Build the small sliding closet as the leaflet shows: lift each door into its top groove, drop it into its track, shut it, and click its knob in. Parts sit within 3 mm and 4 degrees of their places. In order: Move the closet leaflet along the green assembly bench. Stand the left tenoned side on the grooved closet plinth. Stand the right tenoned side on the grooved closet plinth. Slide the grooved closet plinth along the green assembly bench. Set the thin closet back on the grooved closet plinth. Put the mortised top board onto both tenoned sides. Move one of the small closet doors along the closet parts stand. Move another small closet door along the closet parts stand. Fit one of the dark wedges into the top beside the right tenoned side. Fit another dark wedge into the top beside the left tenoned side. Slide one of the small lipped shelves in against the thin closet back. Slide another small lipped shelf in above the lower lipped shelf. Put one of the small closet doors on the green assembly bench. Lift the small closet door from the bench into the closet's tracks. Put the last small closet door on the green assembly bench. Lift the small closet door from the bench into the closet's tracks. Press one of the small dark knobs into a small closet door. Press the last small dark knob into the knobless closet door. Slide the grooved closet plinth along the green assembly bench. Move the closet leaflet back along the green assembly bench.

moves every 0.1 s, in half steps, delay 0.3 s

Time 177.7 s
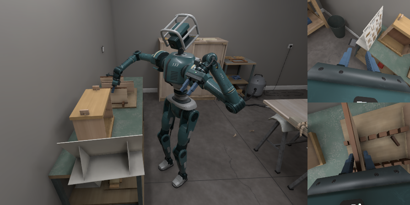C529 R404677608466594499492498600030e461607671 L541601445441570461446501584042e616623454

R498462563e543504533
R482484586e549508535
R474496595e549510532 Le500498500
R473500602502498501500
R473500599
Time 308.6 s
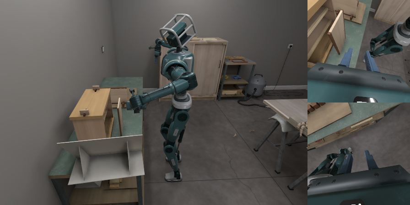C529 R505635700487599502506499600038e581604718 L477644475489562577599499515038e552590457

B494503512
B493506518
B486512535
B478517549
B477518550
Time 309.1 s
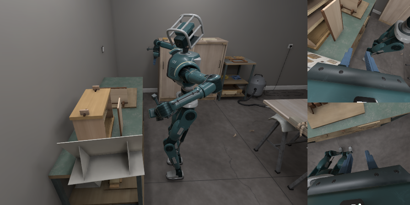C529 R501635686487599500493499600038e574604714 L502644459478562576596499528038e578590451

B481515542
B489509525
hold
hold
L498500501
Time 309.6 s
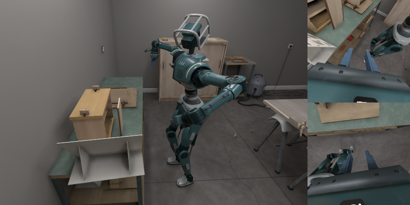C529 R497635666487599498476499597038e563604706 L536644442466562571590499544038e613590448

hold
hold
hold
hold
R465512471507490509540 L469506522490496510540
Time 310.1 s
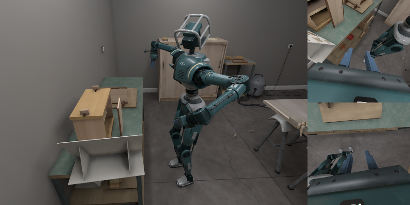C529 R496635666487599498476499597038e563604706 L536644442466562571590499544038e612590448

R430524443515480519540 L438514543479490522540
R416528431516476521540 L425516551476488524540
R418528430517476522540 L424516549476490524540
R420526430516476523540 L429516542476490524540
R419526431516476523540 L431518538474488525540
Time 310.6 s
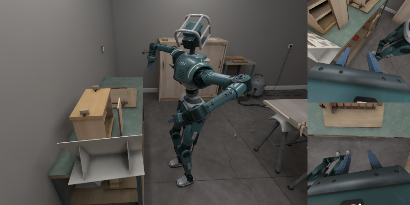C529 R486638658478598503467490594055e554603706 L527646448457565563587513547055e614589448

R419526431516476523532 L432518533474488525532
R418526430516476523500 L432520530476490524500
R419526429516476523500e410514456 L433524522476490524500
R423524431516478523500e420514449 L437524516476490524500
R443520440514482522500 L447520513479490522500
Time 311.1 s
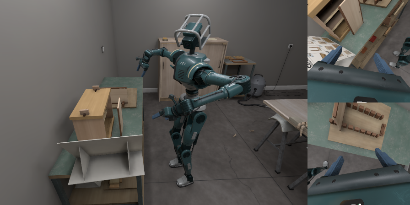C529 R464645639457590510451467581100e526605700 L508651459437565542576543549100e614590448

R466520450511486517500 L457516510482492516500
R474518454511486517500 L463516508484494515500
R482514461508490514500 L469512506487496513500
R492510471506494511500 L478510507492496509500
R500508477505494509500 L485508507493498508500
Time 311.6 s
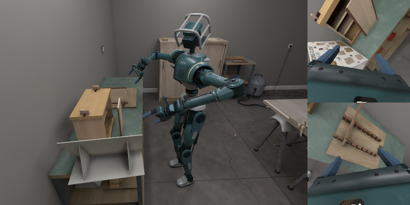C529 R449652622439578511446448566110e506610688 L493657463422558524562566543110e605593444

R503508478505494506500 L485506504493498508500
R501510479505496506500 L482506504492496506500
R500510477505496509500 L481508502492496506500
R500508477505496509500 L482508504492496506500
R502510473506494508500e480504478 L481512505491496507500
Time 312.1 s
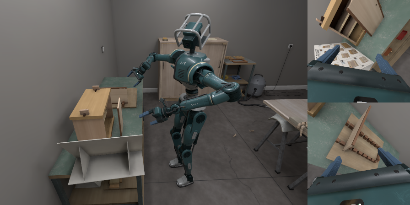C529 R447655613431571511447439558110e499614681 L487659465417553517554575538110e600600442

R505514464507494512500 L473514508490496510500
R507516457508494514500 L467516510489496511500
R507518454509492515500 L466516511488496514500
R509522443510490520500 L458524515484496518500
R512528427514486525500 L447532523480494523500
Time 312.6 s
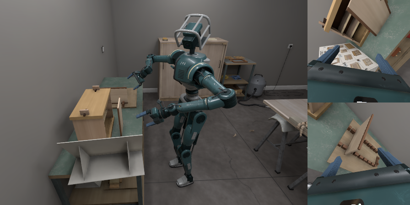C529 R448657606424563512451431553110e494616675 L481662467412547510548581534110e596606441

R511532416518484526500 L439538529478492527500
R507534411519484528500e471534404 L439542532476494528500
R502536412518484526500e478528400 L440544534476494528500
R498536410518484526500e487528401 L440548537478494527500
R493536409518484526500e495528405 L443546534480494526500
